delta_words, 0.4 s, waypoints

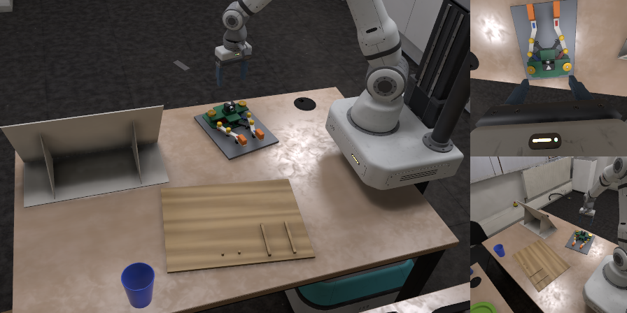R 45 890 1355, 0 100 0, -86 0 -51, 80. Base. Camera 1076, 4 67 74, 100 -6 0

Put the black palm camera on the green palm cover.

done
